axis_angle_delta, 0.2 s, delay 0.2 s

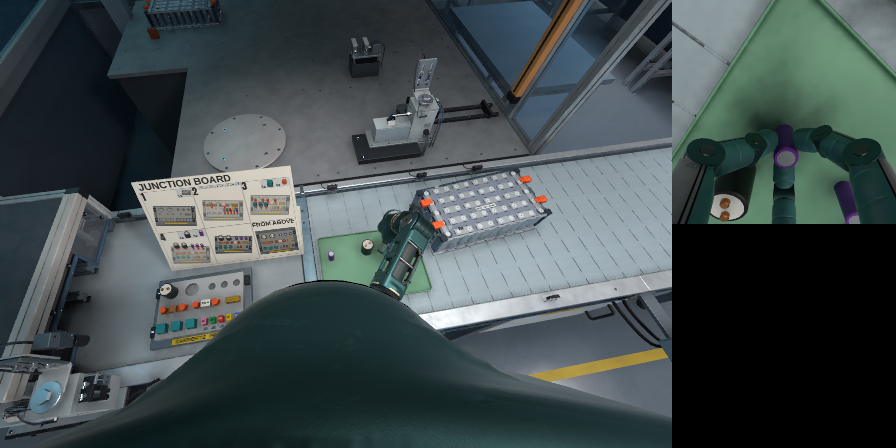R 470 -204 39, 0 0 -100, -97 -22 0, 15, tips 0 -15 152, 14 8 152, -15 8 152. Base. Camera 96 -5 855, 50 -4 -87, -8 -100 0

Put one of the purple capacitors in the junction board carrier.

position: -0.1 0.5 3.2; rotation: 0.01 -0.03 1.00 0.8; gripper: 0.0; thumb: 0.0 0.6 -0.3; index: -0.8 -0.5 -0.4; middle: 0.8 -0.5 -0.4
base: 0.0 0.0 0.0
